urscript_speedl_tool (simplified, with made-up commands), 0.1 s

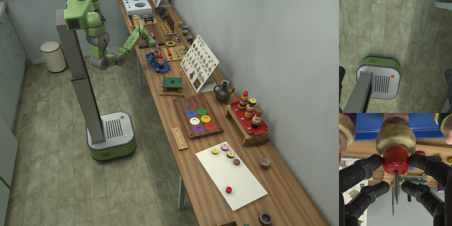R -97 1152 1904, 52 82 23, -41 0 91, 30, tips 18 -22 147, 18 24 147, -18 15 145, -18 -16 145. L -708 1133 2396, 0 100 0, 93 0 37, 126, tips 18 74 147, 18 -74 147, -18 -74 147, -18 74 147. Base. Camera 2141, 0 71 70, 100 0 0

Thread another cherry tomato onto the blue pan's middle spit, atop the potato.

right: speedl(in_tool([0.000, 0.000, 0.000, 0.00, 0.00, 0.00]), a=5)
right: rq_move(186)
right: set_thumb([0.000, -0.023, 0.001])
right: set_index([0.000, 0.000, 0.000])
right: set_middle([0.000, 0.000, 0.000])
right: set_ring([0.000, 0.000, 0.000])
left: speedl(in_tool([0.000, 0.000, 0.000, 0.00, 0.00, 0.00]), a=5)
left: rq_move(0)
left: set_thumb([0.000, 0.000, 0.000])
left: set_index([0.000, 0.000, 0.000])
left: set_middle([0.000, 0.000, 0.000])
left: set_ring([0.000, 0.000, 0.000])
set_base([0.000, 0.000, 0.00])
